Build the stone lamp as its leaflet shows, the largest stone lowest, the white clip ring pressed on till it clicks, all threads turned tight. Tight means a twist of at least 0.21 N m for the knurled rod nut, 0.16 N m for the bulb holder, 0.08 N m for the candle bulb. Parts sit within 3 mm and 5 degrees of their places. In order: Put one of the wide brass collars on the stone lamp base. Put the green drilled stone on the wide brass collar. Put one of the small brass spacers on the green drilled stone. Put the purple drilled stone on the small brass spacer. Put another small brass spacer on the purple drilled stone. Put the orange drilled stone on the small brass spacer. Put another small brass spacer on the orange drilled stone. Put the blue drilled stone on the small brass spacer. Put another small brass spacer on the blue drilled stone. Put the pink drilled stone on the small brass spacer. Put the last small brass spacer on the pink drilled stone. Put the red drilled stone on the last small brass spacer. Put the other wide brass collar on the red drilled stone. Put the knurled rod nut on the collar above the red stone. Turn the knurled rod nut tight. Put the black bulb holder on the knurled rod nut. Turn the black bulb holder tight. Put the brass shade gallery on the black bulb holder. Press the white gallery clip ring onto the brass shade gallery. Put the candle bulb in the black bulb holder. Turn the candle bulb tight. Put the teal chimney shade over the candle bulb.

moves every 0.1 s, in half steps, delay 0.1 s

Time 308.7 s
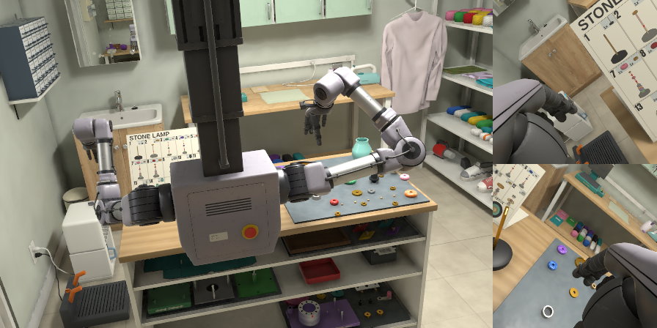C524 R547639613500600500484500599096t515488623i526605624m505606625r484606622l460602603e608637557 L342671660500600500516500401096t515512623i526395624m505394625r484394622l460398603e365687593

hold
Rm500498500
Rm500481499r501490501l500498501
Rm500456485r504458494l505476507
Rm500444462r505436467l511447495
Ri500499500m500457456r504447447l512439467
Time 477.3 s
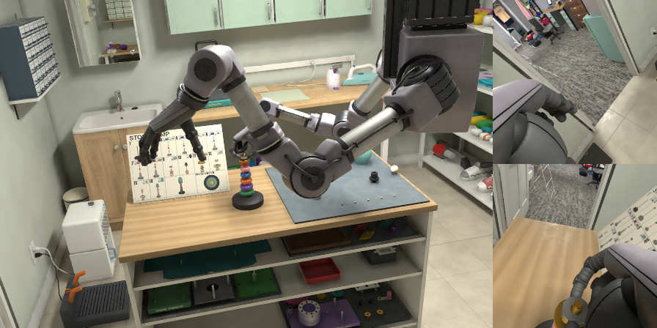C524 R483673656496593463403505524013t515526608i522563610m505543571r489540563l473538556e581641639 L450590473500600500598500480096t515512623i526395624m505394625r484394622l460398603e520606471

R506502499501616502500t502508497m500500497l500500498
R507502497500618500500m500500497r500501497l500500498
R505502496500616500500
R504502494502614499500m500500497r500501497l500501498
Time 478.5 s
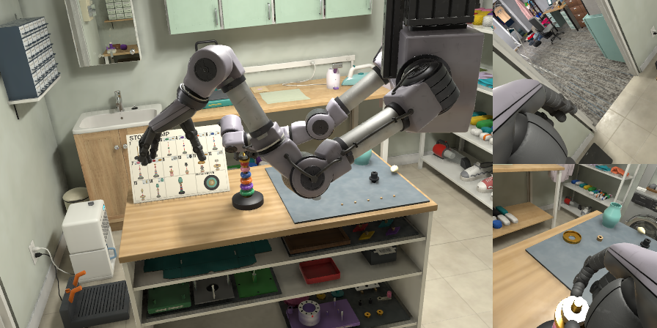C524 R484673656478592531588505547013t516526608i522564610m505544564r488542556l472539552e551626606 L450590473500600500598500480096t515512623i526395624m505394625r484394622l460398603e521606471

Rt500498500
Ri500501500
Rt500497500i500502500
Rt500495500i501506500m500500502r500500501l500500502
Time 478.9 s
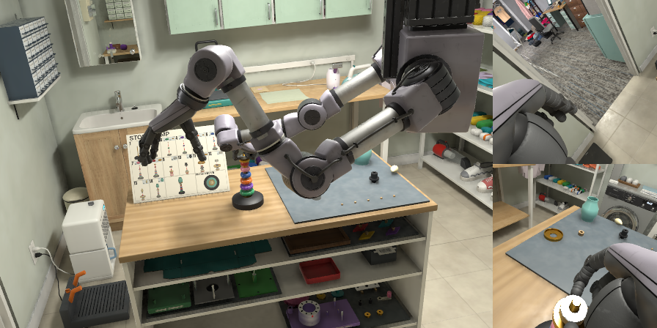C524 R484673656483593533593504536016t516524608i523566610m505544564r488541557l473539552e544617608 L450590473500600500598500480096t515512623i526395624m505394625r484394622l460398603e521606471

Rt500497500i501507499m500500506r500499505l500499504
R500500500500496500500t500499500i500504499m500500506r500499506l500499505
R500500500500472500500t500502500m500500506r500499506l500499505
R501500502500444500500i500499500m500500505r500500504
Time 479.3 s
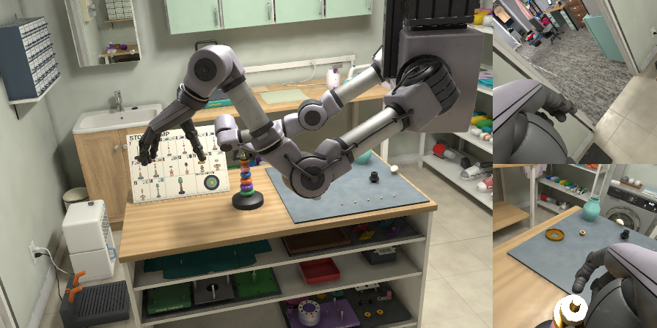C524 R484673656482593533592504539022t515521608i523572609m505543570r489540562l473538556e545617608 L450590473500600500598500480096t515512623i526395624m505394625r484394622l460398603e520606471

R505500502500428500500l500500502
R503498507501412502500r500500502
R503500507501394502500
R503502507503386501500
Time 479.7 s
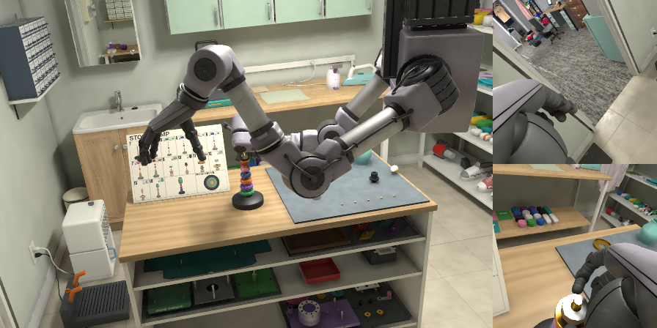C524 R484673656467593516555505583020t516522608i523571609m505543574r489540566l473538559e560635603 L450590473500600500598500480096t515512623i526395624m505394625r484394622l460398603e520606471

R500498509503384501500
R497498508501384502500
R496498506501386502500
R495498504501382502500
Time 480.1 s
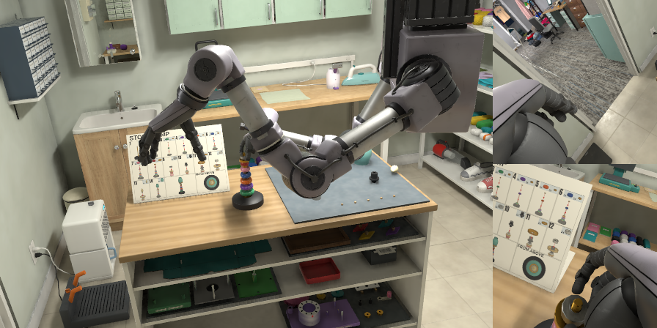C524 R484673656466593486475505597020t516522608i523571609m505543574r489540566l473538559e579648608 L450590473500600500598500480096t515512623i526395624m505394625r484394622l460398603e520606471

R495496504499384503500
R495496504498384501500
R495496503498384501500
R492496502496386502500
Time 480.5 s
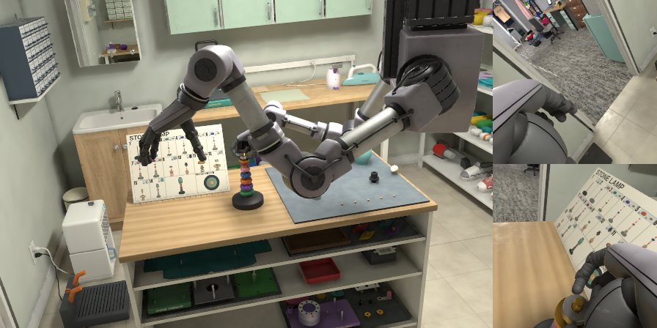C524 R484673656488593466411505545020t516522608i523571609m505543574r489540566l473538559e586647629 L450590473500600500598500480096t515512623i526395624m505394625r484394622l460398603e520606471

R492496502496384502500i500499500
R494496501496398502500t500504500i500495500
R495496498498414501500
R497498499499426498500t500499500i500495500
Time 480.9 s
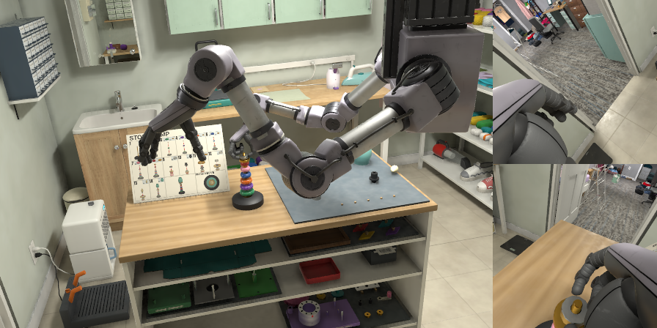C524 R483674656515593466405504469018t516523609i523568609m505543574r489540566l473538559e572633643 L450590473500600500598500480096t515512623i526395624m505394625r484394622l460398603e520606471

R498496496497450499500i500495500
Ri500495500
R502500499500516500500i500495500
R501500502502544499500t500502499i500499499
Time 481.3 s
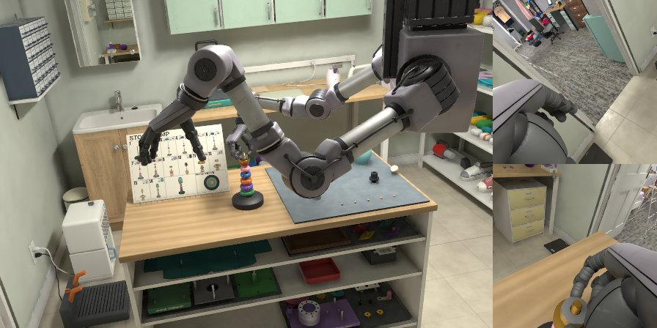C524 R483673655524593471417504444017t515522609i522563610m505543574r489540566l473538559e558620643 L450590473500600500598500480096t515512623i526395624m505394625r484394622l460398603e520606471

R506502504502572499500t501506498i500497497m500500498r500500498l500500499
R507502506500594500500t501510497i500493495m500500497r500500497l500500497
R508502503498610501500t501511497i499491495m500500497
R506500499498614501500i499489496m500500497r500500497
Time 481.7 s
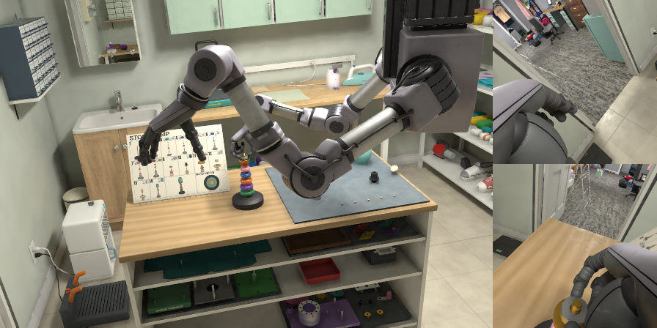C524 R483673656506593464400505497013t516525608i522564609m505543572r489540564l473538557e575636642 L450590473500600500598500480096t515512623i526395624m505394625r484394622l460398603e520606471

R506502499499614503500i499488495m500500497r500500497l500500498
R505502497501618502500m500500497l500500498
R505502497500616500500t502509497m500500497r500500497l500500498
R506502495500616500500i499489495m500500497l500501498
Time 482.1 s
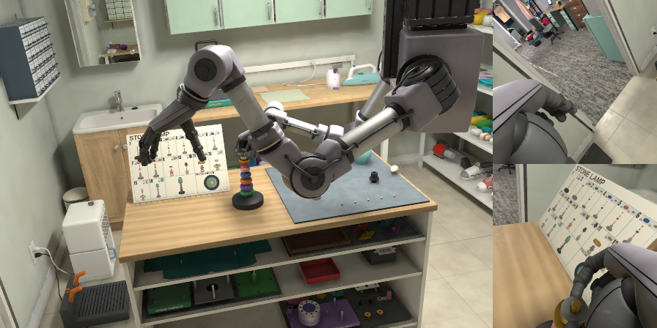C524 R484673656476593471432505573013t515526608i522563610m505543568r489540561l473538555e586648626 L450590473500600500598500480096t515512623i526395624m505394625r484394622l460398603e520606471

R506502493502616499500m500500497r500501497l500501498
R503502492502616499500
R501502493502616499500m500501498r500501498l500501498
R500502491500614500500
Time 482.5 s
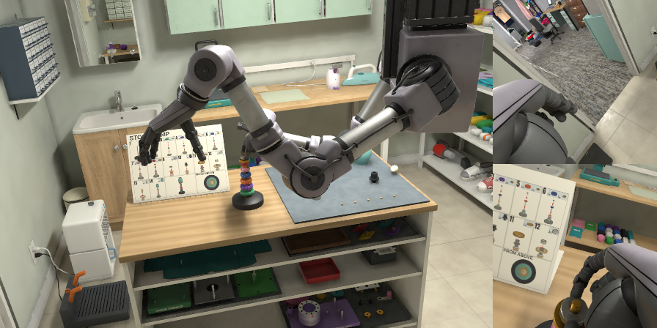C524 R484673656462593499509505599013t515526608i522563610m505543565r488541558l473539553e577647606 L450590473500600500598500480096t515512623i526395624m505394625r484394622l460398603e521606471

R498502492500614500500
R497502493502610499500m500501499r500501499l500501499
R497502493501598497500t501504498i500494497m500500499
R497502495499576498500t500500501i500499500m500499500r500500501l500500501
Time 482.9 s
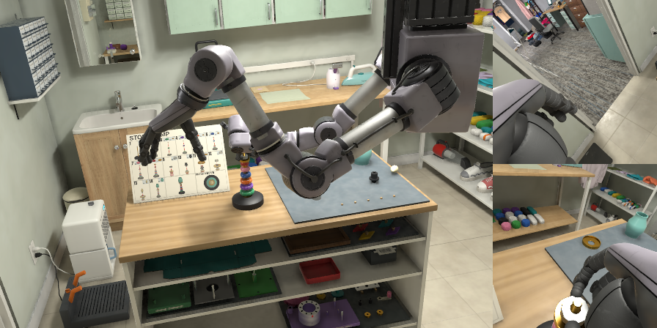C524 R484673656473592527578504562013t515526608i522564610m505545563r488542556l472540551e557632604 L450590473500600500598500480096t515512623i526395624m505394625r484394622l460398603e521606471

R500500496500550500500t500499500i500501500m500499501r500499501l500499501
R501500497500524500500t500498500m500500501
Rt500498500
Rt500498500i500501500
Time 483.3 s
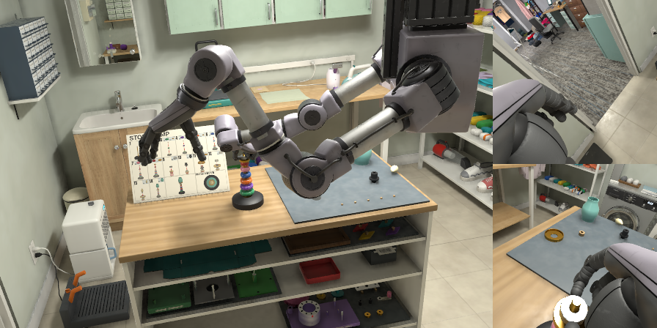C524 R484673656483592534593504536015t515525608i523566610m505544564r488541557l472539552e545617608 L450590473500600500598500480096t515512623i526395624m505394625r484394622l460398603e521606471

Rt500495500i500505499
Rt501496500i501507499m500499505r500499504l500499503
Rt501499500i501505499m500500506r500499506l500499505
R500500500500482500500i500502500m500500506l500498505
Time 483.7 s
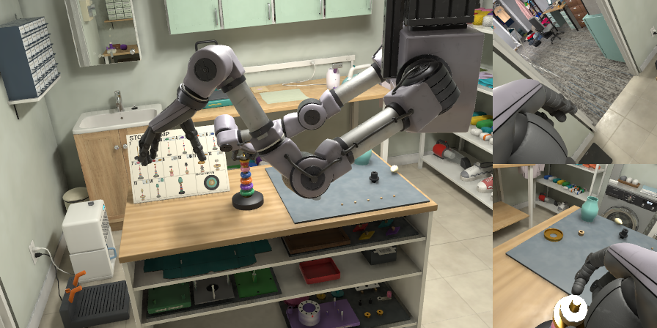C524 R484673656483593534593504536022t515520608i523571609m505544567r489540559l473538553e544617608 L450590473500600500598500480096t515512623i526395624m505394625r484394622l460398603e520606471

R501498502500454500500i500499500m500500505r500500505l500499504
R504500500500434500500t500501500m500499504l500500503
R504500505500418500500
R503500507500402500500m500500502r500500501
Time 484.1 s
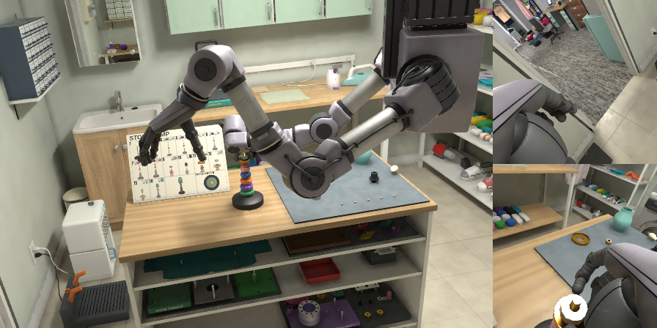C524 R484673656472593525575505566020t516522608i523571609m505543573r489540565l473537559e553629605 L450590473500600500598500480096t515512623i526395624m505394625r484394622l460398603e520606471

R503500507500388500500
R502498508503386501500
R499498507502384504500
R497498508501384502500
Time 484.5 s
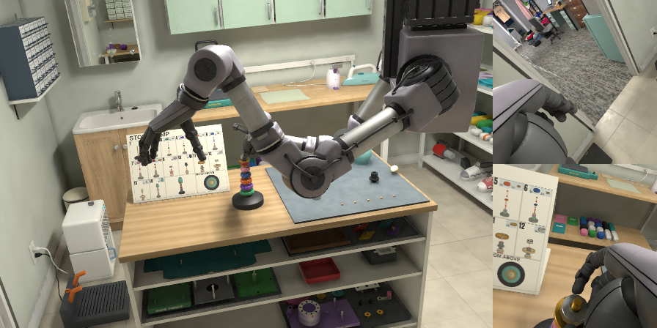C524 R484673656464593497504505600020t516522608i523571609m505543574r489540566l473538559e573645604 L450590473500600500598500480096t515512623i526395624m505394625r484394622l460398603e520606471

R496498506501384502500
R494496505499382503500
R495496503499382503500
R493496503499382503500
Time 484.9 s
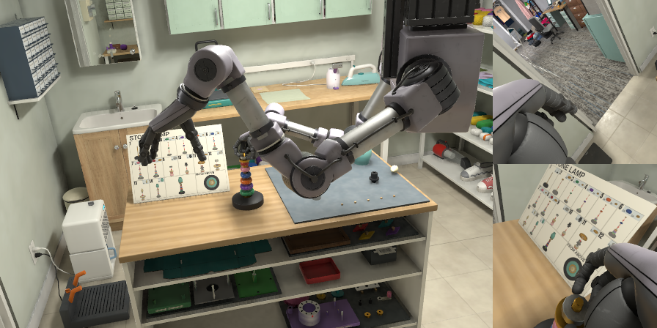C524 R484674656478593471428505569020t516522608i523571609m505543574r489540566l473538559e585649620 L450590473500600500598500480096t515512623i526395624m505394625r484394622l460398603e520606471

R495498503498384501500
R494496501498382501500
R494494501496390502500t500503500i500497500
R495494498496408502500t500504500i500495500
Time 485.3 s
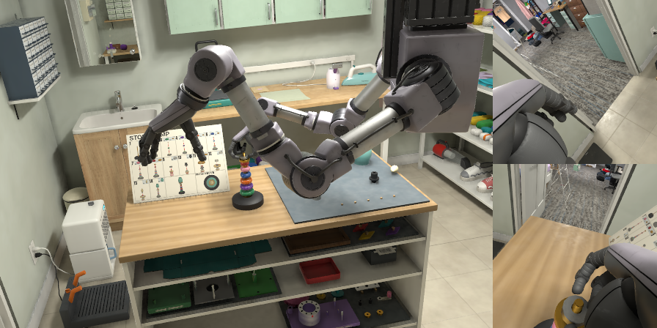C524 R483674655508593464400505491020t516522608i523571609m505543574r489540566l473538559e579639640 L450590473500600500598500480096t515512623i526395624m505394625r484394622l460398603e520606471

R497496499498422501500t500503500
R496498497500438500500t500499500i500495500
R496496497500468500500i500496500
R499498498499500498500t500498500i500496501
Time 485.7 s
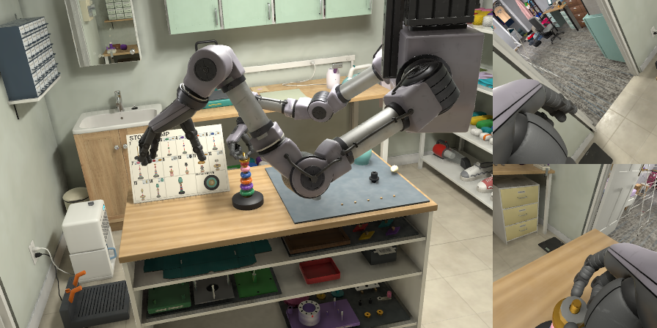C524 R483673655524593472417504444016t516523609i523565609m505543574r489540566l473538559e560622643 L450590473500600500598500480096t515512623i526395624m505394625r484394622l460398603e520606471

R503500501499532498500i500495501
R504502503500560500500t500501500i500499500
R506504504500586500500t501505499i500497498m500500499r500500499
R508502503500604500500t501509497i500493495m500500497r500500497l500500498
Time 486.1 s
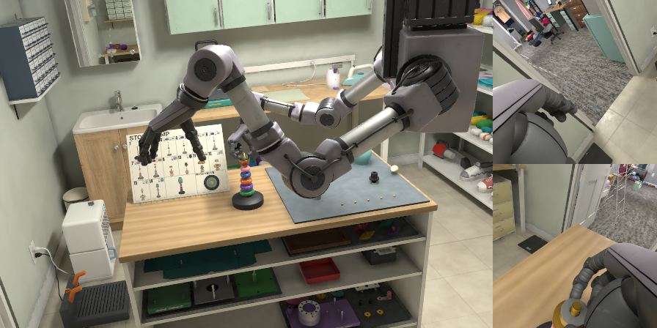C524 R483673655515593466405505470016t515522609i522562610m505543574r489540566l473538559e567629643 L450590473500600500598500480096t515512623i526395624m505394625r484394622l460398603e520606471

R507502501500614500500t501511496i499490494
R506500499499618503500m500500497r500500497l500500497
R506500499499616503500t501509497m500500497r500500497
R505500497500616500500i499489494m500500497l500500498
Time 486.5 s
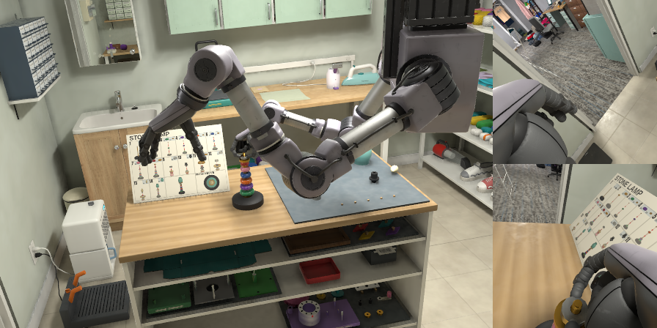C524 R483673656485593465413505549013t515526608i522563610m505544571r489540562l473538557e585645633 L450590473500600500598500480096t515512623i526395624m505394625r484394622l460398603e520606471

R505500497502618499500m500500497r500500497l500500498
R505502496502616499500t502508497m500500497r500501497l500500498
R504502494502618499500
R503502492502614499500m500500497r500501498l500501498
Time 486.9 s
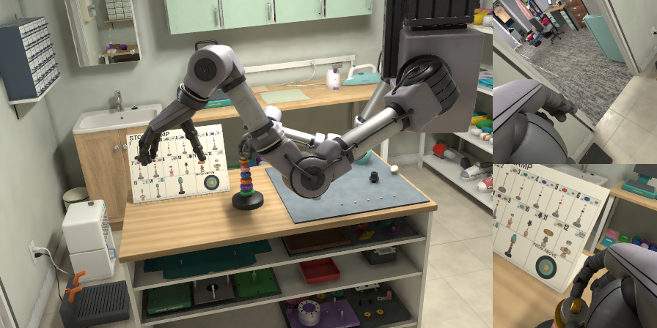C524 R484673656465593487479505598013t515526608i522563610m505544567r488541559l473538554e581649611 L450590473500600500598500480096t515512623i526395624m505394625r484394622l460398603e520606471

R500500491502618499500
R500500491502614499500i499489495m500500497r500501498l500501498
R498500492502610499500
R497500493500602500500t501506498i499492496m500501499
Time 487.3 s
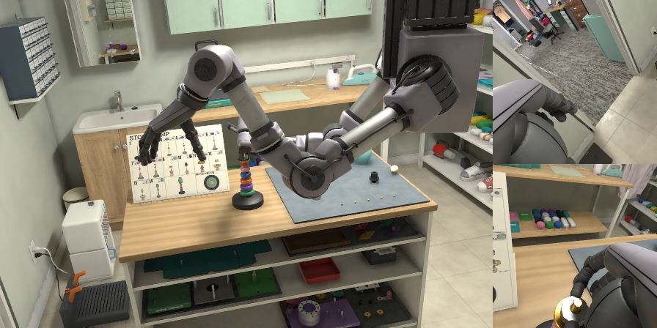C524 R484673656467593519559505581013t515526608i522564610m505544564r488542557l473539552e565639603 L450590473500600500598500480096t515512623i526395624m505394625r484394622l460398603e521606471

R497500495499584498500t501502500i500498499m500500501r500500501
R497500495499564498500t500499500i500500499r500499501l500500501
R500500496499534498500i500501500
R501498497t500498500
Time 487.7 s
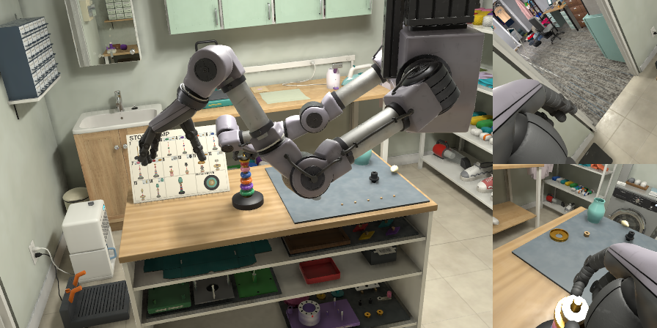C524 R484673656482593534593504537014t515525608i523565610m505544564r488541557l473539552e546619607 L450590473500600500598500480096t515512623i526395624m505394625r484394622l460398603e521606471

Rt500498500i500500499
Rt500496500i500503499
Rt500496500i500506499m500500503r500499503l500499502
Rt500498500i500506500m500500506r500499506l500499504
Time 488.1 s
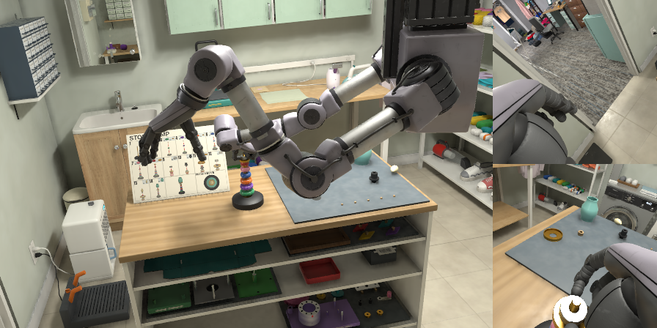C524 R484673656483593533593504536018t515522608i523567609m505544565r488541557l473539553e544616608 L450590473500600500598500480096t515512623i526395624m505394625r484394622l460398603e520606471

R500500500500488500500t500501500i500503500m500500506l500499505
R501500502500462500500m500500506r500500505l500500504
R504502503500440500500i500499500m500500504r500500504l500500503
R504500505501424502500m500500503
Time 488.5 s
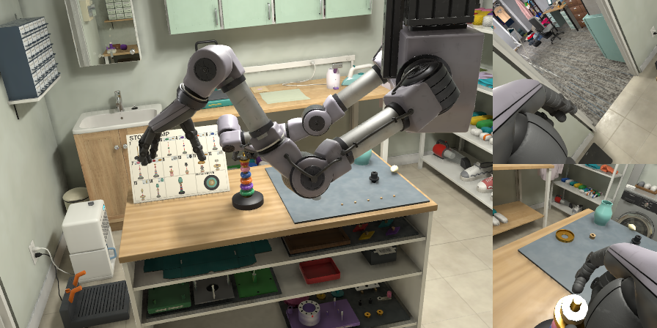C524 R484673656478593529585504552021t515522608i523572609m505543572r489540564l473538558e548622607 L450590473500600500598500480096t515512623i526395624m505394625r484394622l460398603e520606471

R503498505501406502500
R503500507500392500500
R502500508503386501500
R500498509503382501500
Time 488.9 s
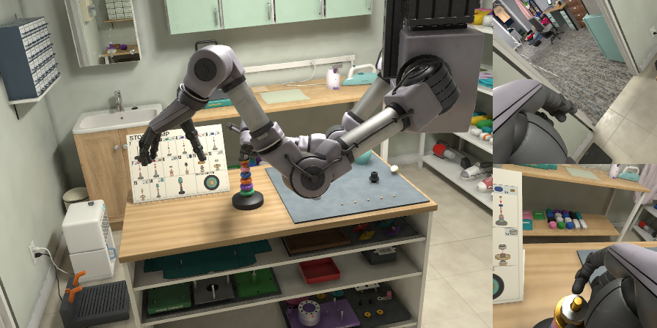C524 R484673656464593507531505595020t515522608i523571609m505543574r489540566l473538559e567640603 L450590473500600500598500480096t515512623i526395624m505394625r484394622l460398603e520606471

R499500507501384502500
R496498506499384503500
R495498504499386503500
R495498503499382503500
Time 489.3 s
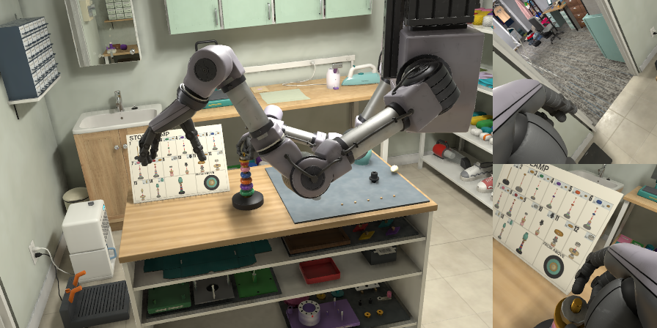C524 R484673656471593478450505586020t515522608i523571609m505543574r489540566l473538559e583649613 L450590473500600500598500480096t515512623i526395624m505394625r484394622l460398603e520606471

R493498503498382501500
R493496503498384501500
R494496501498384501500
R496496500496390502500t501501500i500498500
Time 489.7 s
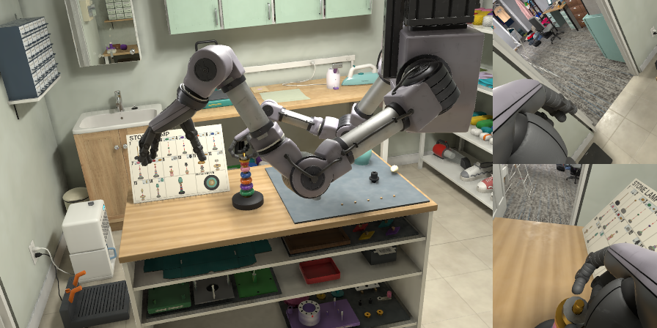C524 R484674655502593464400505508020t515522608i523571609m505543574r489540566l473538559e580640639 L450590473500600500598500480096t515512623i526395624m505394625r484394622l460398603e520606471

R496496500496404500500t500504500i499495500
R496496500497420499500
R496498497498432501500t500499500i500495500
R496496497498458501500i499495500
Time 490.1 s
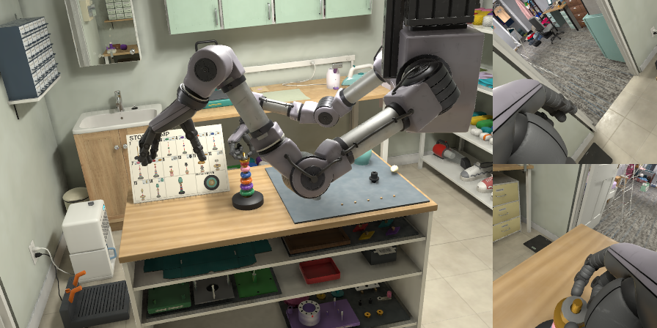C524 R484673655521593469412504453016t515524609i523566609m505543574r489540566l473538559e565627643 L450590473500600500598500480096t515512623i526395624m505394625r484394622l460398603e520606471

R499496498499490498500i499495500
R503500501501524497500i499495500
R504502503502552499500t500503499i500498499
R506504504500580500500t501507498i500495497m500500498r500500498l500500498
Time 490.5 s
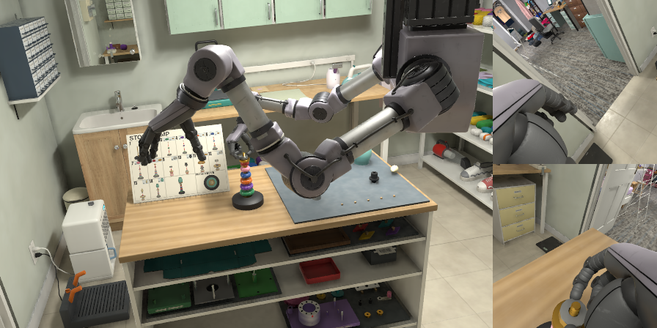C524 R483673655521593469412505453016t515522608i522562610m505543574r489540566l473538559e561623643 L450590473500600500598500480096t515512623i526395624m505394625r484394622l460398603e520606471

R506502504500602500500t501511497i499492495m500500497r500500497
R507502501498612501500t501510497i499490495m500500497l500500497
R506502499499614503500t501510497i499488494m500500497r500500497
R506502499501614502500m500500497r500500497l500500498
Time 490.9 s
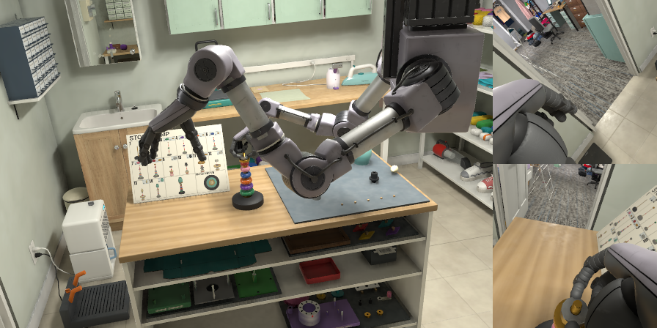C524 R483673656495593463403505524013t515526608i522563610m505543571r489540563l473538557e581641639 L450590473500600500598500480096t515512623i526395624m505394625r484394622l460398603e520606471

R505502497500616500500m500500497l500500498
R505502497500614500500i499488494m500500497r500500497l500500498
R505502496500616500500
R506502493502618499500m500500497r500501497l500501498
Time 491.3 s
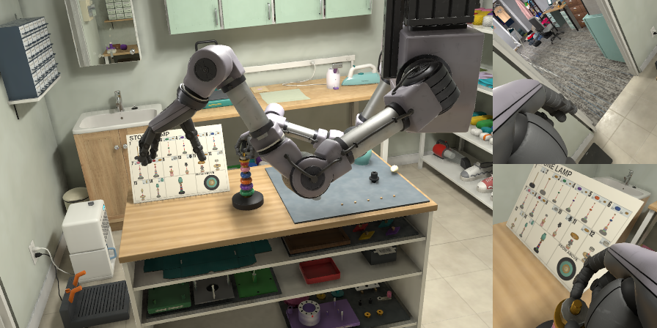C524 R484673656469593478454505588013t515526608i522563610m505544567r489540560l473538554e585649618 L450590473500600500598500480096t515512623i526395624m505394625r484394622l460398603e520606471

R503502492502616499500
R503502492502614499500m500500497r500501498l500501498
R500502491502618499500
R498502492502612499500
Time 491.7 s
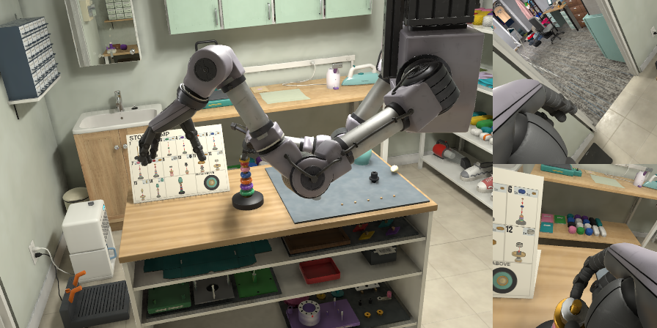C524 R484673656463593509536505593012t515526608i522563610m505544564r488541557l473539552e571644603 L450590473500600500598500480096t515512623i526395624m505394625r484394622l460398603e521606471

R498502492499604498500t502508497i499489495m500501499r500501499l500501499
R497502493499590498500t501503499i500495498
R497502495499572498500t500499500i500499500m500500501r500500501l500500501
R500500496500542500500i500501500r500499501l500499501
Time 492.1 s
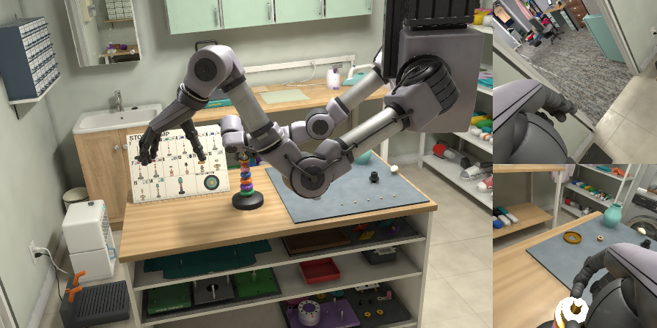C524 R484673656479593531588504547013t515526608i522564610m505544563r488542556l472540551e551625606 L450590473500600500598500480096t515512623i526395624m505394625r484394622l460398603e521606471

R503500496500516500500t500498500m500499501
Ri500501499
Rt500497500i500502499
Rt500495500i500506499m500500502r500500502l500500501
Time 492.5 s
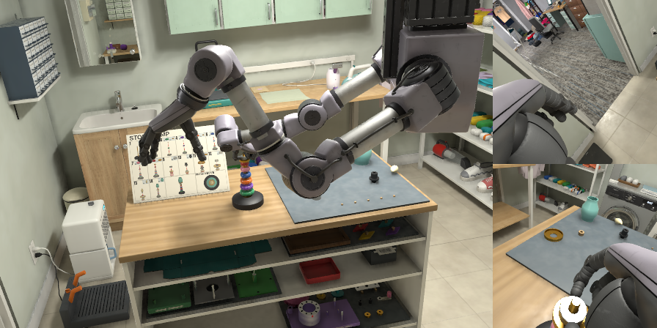C524 R484673656483592534593504536016t515524608i523566610m505543564r488541557l473539552e545617608 L450590473500600500598500480096t515512623i526395624m505394625r484394622l460398603e521606471

Ri501507499m500500506r500499505l500499504
R498500501499494498500t501499500i501504500m500500506r500499506l500499505
R498500501500468500500t501502500i500501500m500500506r500499506l500499505
R501500502498442501500i500499500m500500504r500500504
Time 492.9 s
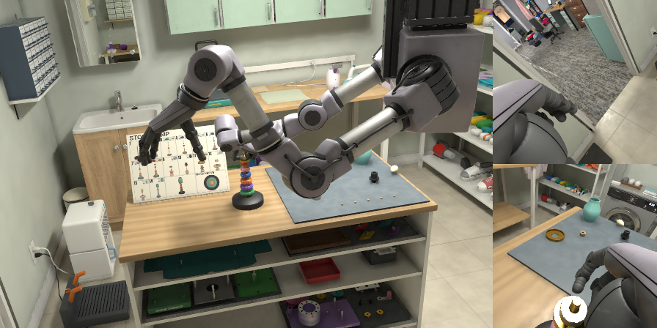C524 R483673656480593532590504544022t515521608i523572610m505543570r489540563l473538557e547621607 L450590473500600500598500480096t515512623i526395624m505394625r484394622l460398603e520606471

R507502501500426500500m500500503l500500502
R503498507501410502500m500500502
R503500507500394500500r500500501l500500501
R503500507503386501500
